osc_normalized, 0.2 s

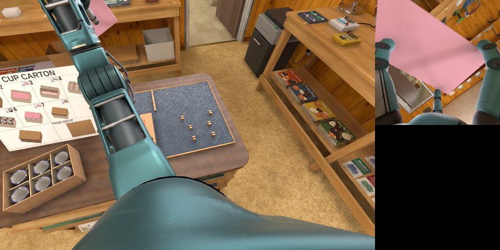R 761 186 470, 92 28 -29, 16 40 90, 148, tips 0 -91 149, 75 43 150, -73 42 151. Base. Camera 99 -16 656, 54 -12 -83, -23 -97 0

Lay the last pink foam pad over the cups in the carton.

[-0.032, 0.109, 0.058, 0.211, -0.002, -0.016, -0.93, 0.000, 0.000, 0.000, 0.000, 0.000, 0.000, 0.000, 0.000, 0.000, 0.000, 0.000, 0.000]
